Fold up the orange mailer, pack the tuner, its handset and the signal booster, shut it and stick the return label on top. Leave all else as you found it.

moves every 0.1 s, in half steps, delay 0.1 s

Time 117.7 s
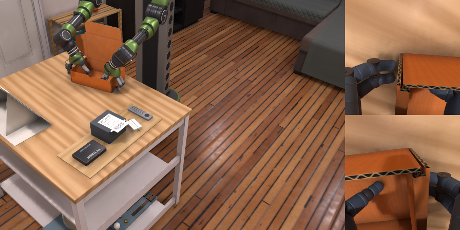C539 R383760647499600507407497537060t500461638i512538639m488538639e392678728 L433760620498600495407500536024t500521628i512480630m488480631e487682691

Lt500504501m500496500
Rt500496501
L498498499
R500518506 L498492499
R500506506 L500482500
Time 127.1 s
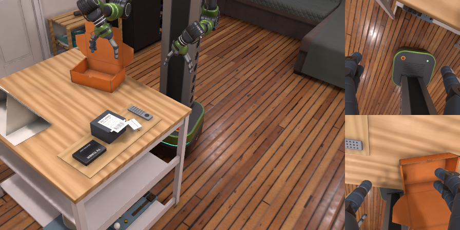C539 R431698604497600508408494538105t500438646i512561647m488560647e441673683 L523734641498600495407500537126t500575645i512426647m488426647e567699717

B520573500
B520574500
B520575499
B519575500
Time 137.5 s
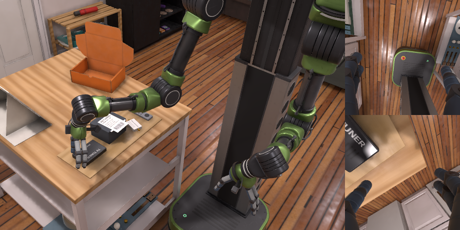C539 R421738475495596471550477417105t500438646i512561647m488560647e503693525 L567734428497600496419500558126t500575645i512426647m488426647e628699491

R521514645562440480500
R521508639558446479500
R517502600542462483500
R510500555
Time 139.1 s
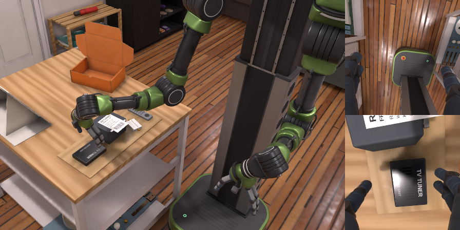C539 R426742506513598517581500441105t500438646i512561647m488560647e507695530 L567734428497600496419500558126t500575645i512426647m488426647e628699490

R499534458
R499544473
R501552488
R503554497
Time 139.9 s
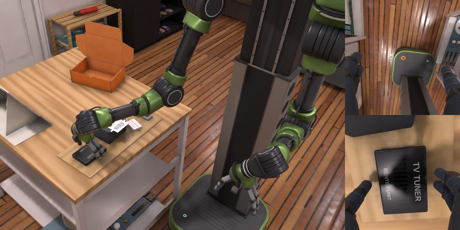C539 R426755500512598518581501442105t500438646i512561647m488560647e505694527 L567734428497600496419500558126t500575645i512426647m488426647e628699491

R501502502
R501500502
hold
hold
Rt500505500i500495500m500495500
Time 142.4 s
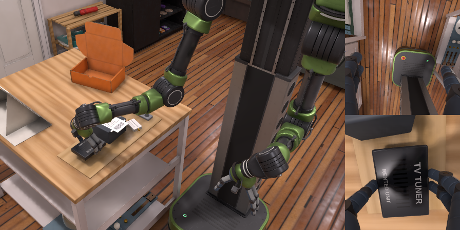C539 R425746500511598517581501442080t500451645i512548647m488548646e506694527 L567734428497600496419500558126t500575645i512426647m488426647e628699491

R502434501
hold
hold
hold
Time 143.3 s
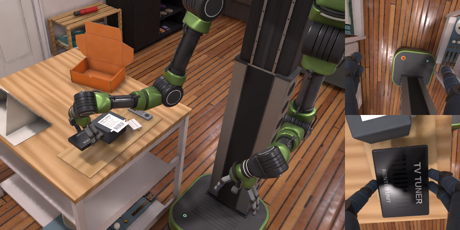C539 R424735500508599511575501434080t500451645i512548647m488548646e505694528 L567734428497600496419500558126t500575645i512426647m488426647e628699491

R453482526458568538500
R452476530458568538500
R450472536461568537500
R451468540461568537500
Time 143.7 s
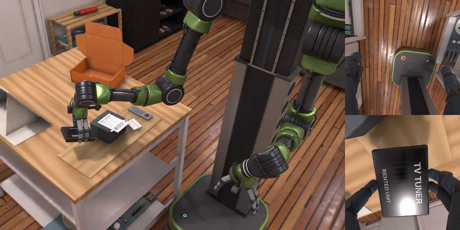C539 R415733504486598487545495411080t500451645i512548647m488548646e507695532 L567734428497600496419500558126t500575645i512426647m488426647e628699491

R452462547461568537500
R454460553463570537500
R457456563463570537500
R460454568463570537500
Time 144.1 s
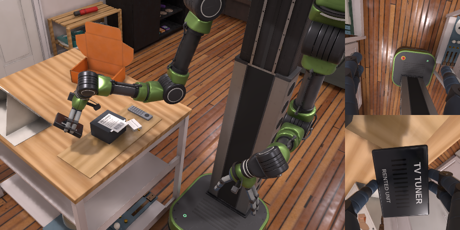C539 R406728511459588477510479403080t500451645i512548647m488548647e509697536 L567734428497600496419500558126t500575645i512426647m488426647e628699490

R464452575463570535500
R469450581461570535500
R476446587463570535500
R481448590463570535500
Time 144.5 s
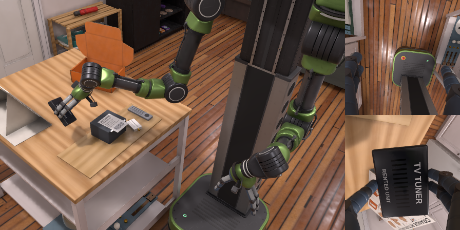C539 R399720523433572482478457412080t500451645i512548647m488548647e512697539 L567734428497600496419500558126t500575645i512426647m488426647e628699490

R486450596463570535500
R488452601463572535500
R492456604463572535500
R495458607463572535500
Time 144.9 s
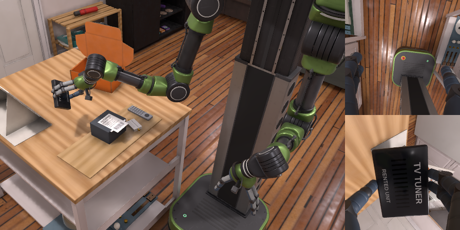C539 R395711539416554499458434438080t500451645i512548647m488548647e515698542 L567734428497600496419500558126t500575645i512426647m488426647e628699490

R503462609464572533500
R510464611464572533500
R517470611464572533500
R521474610463572535500
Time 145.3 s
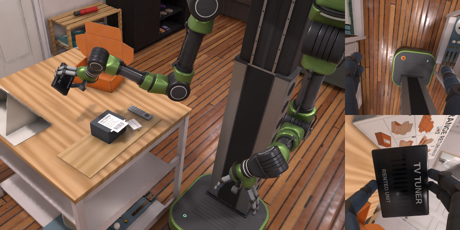C539 R394705557412540526454415473080t500451645i512548647m488548647e516698544 L567734428497600496419500558126t500575645i512426647m488426647e628699490

R519482609463572535500
R517490611464572533500
R517500611464572533500
R520504607464572533500
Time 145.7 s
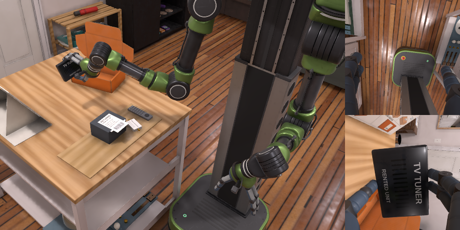C539 R397701576421531553469406510080t500451645i512548647m488548647e516699546 L567734428497600496419500558126t500575645i512426647m488426647e628699490

R526510605464572533500
R530512600464572533500
R533518597464572533500
R532522592462570533500
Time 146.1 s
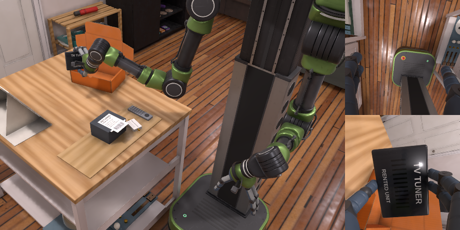C539 R401703595443532576497407537080t500451645i512548647m488548647e513698548 L567734428497600496419500558126t500575645i512426647m488426647e628699490

R533530588462570533500
R532532586461570535500
R534536580461572535500
R533538574461570535500
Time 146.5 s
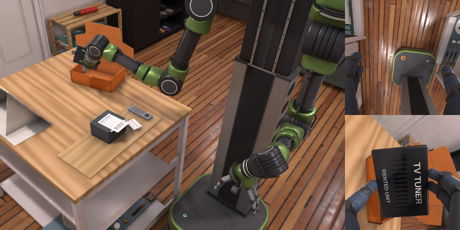C539 R406708610469542586533420551080t500451645i512548647m488548647e509697551 L567734428497600496419500558126t500575645i512426647m488426647e628699490

R535540568462570533500
R534542564462570533500
R532540557461570535500
R529540552461570535500
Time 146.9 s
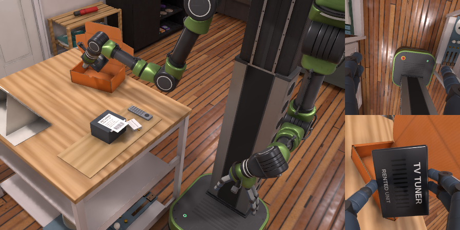C539 R412716622495557582567441546080t500451645i512548647m488548647e505695555 L567734428497600496419500558126t500575645i512426647m488426647e628699490

R528540547461568535500
R525540544461568535500
R522538541461568537500
R516534538461568537500
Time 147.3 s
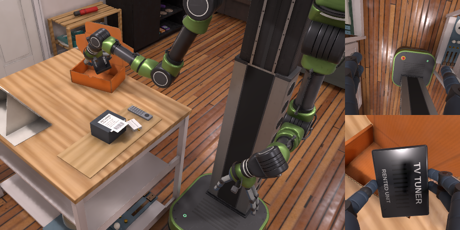C539 R417724630512575565591465524080t500451645i512548647m488548647e502694560 L567734428497600496419500558126t500575645i512426647m488426647e628699490

R514532537461568537500
R509528536461568537500
R507524535460568539500
R501520532463564537500
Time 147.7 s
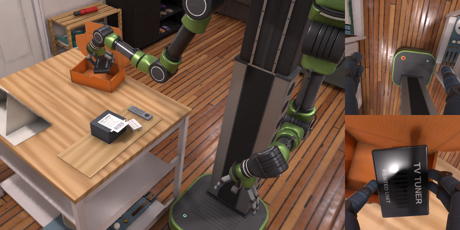C539 R419730636515590540599487491080t500451645i512548647m488548647e500692566 L567734428497600496419500558126t500575645i512426647m488426647e628699490

R502510523474546526500
R501504513485524515500
hold
hold
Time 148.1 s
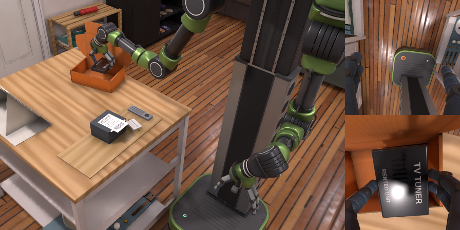C539 R419733640508598520593500463080t500451645i512548647m488548647e499690571 L567734428497600496419500558126t500575645i512426647m488426647e628699490

hold
hold
hold
R506522500500496500500
R508546500500494500500
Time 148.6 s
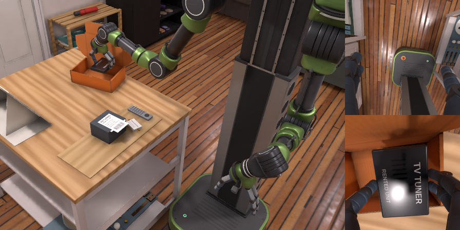C539 R419733640508598519593500463080t500451645i512548647m488548647e499690571 L567734428497600496419500558126t500575645i512426647m488426647e628699490

R508570500
R506578500
R504582499
R504580499
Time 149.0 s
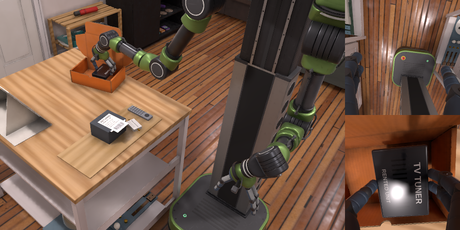C539 R420745640507598519594500465080t500451645i512548647m488548647e500691570 L567734428497600496419500558126t500575645i512426647m488426647e628699490

R502564499
R502544499
R502526501
R502518501
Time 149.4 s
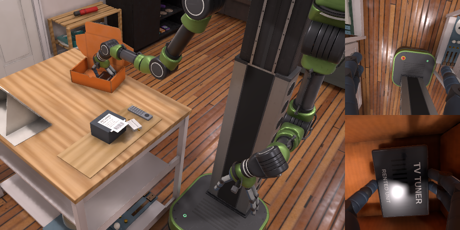C539 R420756640507598519594500465080t500451645i512548647m488548647e500690570 L567734428497600496419500558126t500575645i512426647m488426647e628699490

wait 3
R502500499t500511500i500491500m500491500
Rt500504500i500497500m500497500
Rt500499500i500501500m500501500
Rt500498500i500502500m500502500
Rt500497500i500503500m500503500
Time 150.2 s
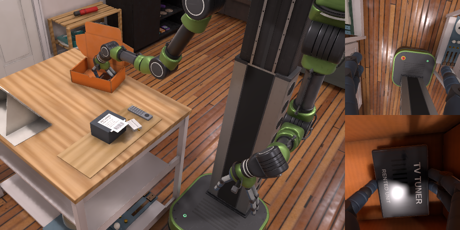C539 R420758640507598519594500465083t500449645i512550647m488550646e500690571 L567734428497600496419500558126t500575645i512426647m488426647e628699490

Rt500496500i500504500m500504500
Rt500494500i500505500m500505500
Rt500496500
Ri500502500
hold
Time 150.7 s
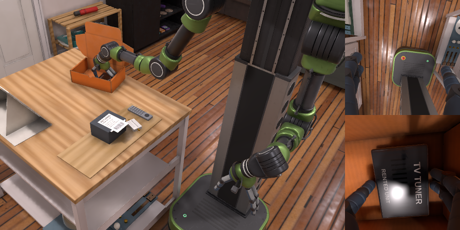C539 R420758640507598519594500465094t500444645i512555647m488555647e500690571 L567734428497600496419500558126t500575645i512426647m488426647e628699490

hold
R500490500
R500478500
R500452500
R502428501
R502404501
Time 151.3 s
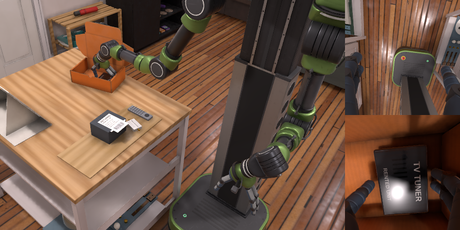C539 R420755640507598519594500465094t500444645i512554647m488555647e500690570 L567734428497600496419500558126t500575645i512426647m488426647e628699490

R504392501
R502398501
R502414501
R502446499
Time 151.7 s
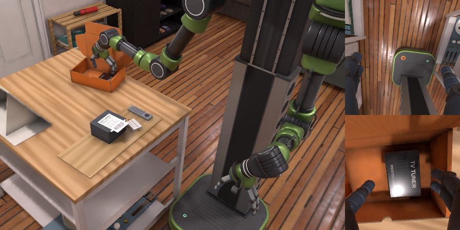C539 R420738640507598520594500465094t500444645i512555647m488555647e500691570 L567734428497600496419500558126t500575645i512426647m488426647e628699490

R502472499
hold
R502496501
hold
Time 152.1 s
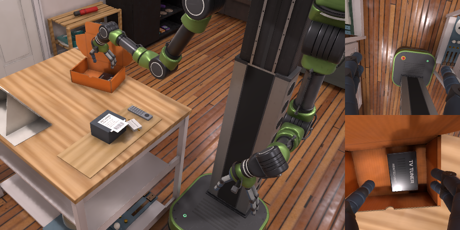C539 R420732640507598519594500465094t500444645i512554647m488555647e500690571 L567734428497600496419500558126t500575645i512426647m488426647e628699490

hold
R540502470496484493500t500506500i500495500m500495500
R576508436494466486500
R607508408493450481500t500506500i500495500m500495500
R614502397492444483500t500502500i500499500m500499500
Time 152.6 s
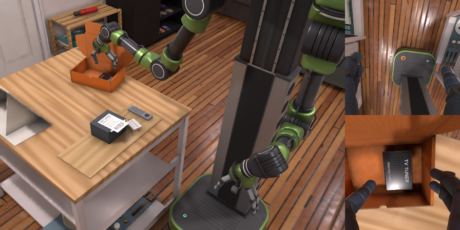C539 R425732636509598518596496472087t500448645i512552647m488552647e503692568 L567734428497600496419500558126t500575645i512426647m488426647e628699490

R615498395492440485500t500505500i500497500m500496500
R613500393493436488500t500502500m500497500
R609506392492432492500t500506500i500496500m500496500
R606514389493430494500t500500501i500498500m500499500
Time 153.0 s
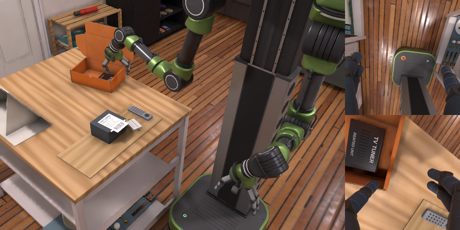C539 R443733619511598519599487505080t500452645i512549647m488548646e519698557 L567734428497600496419500558126t500575645i512426647m488426647e628699490

R601524385494430498500i500499500
R596534382495428503500t500498500
R589538377493430509500
R583536374492432514500
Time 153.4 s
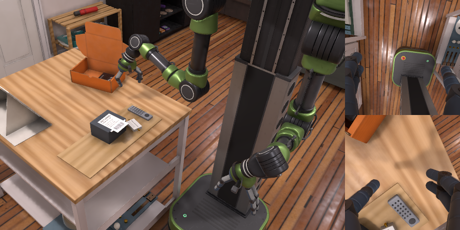C539 R460736600505598520589486545078t500452646i512547647m488547646e536700542 L567734428497600496419500558126t500575645i512426647m488426647e628699490

R576526370491434518500
R569516374492438523500
R548508410493456517500
R526502451
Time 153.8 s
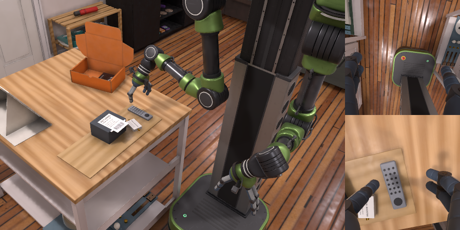C539 R472741579489598515566496575078t500452645i512547647m488547646e553696526 L567734428497600496419500558126t500575645i512426647m488426647e628699490

hold
hold
R499502502
hold
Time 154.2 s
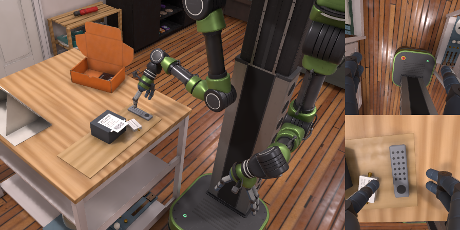C539 R476741572483598512558500582078t500452645i512547647m488547646e558694522 L567734428497600496419500558126t500575645i512426647m488426647e628699490

R499516502
R498542508
R497564512502502501500
R497572512
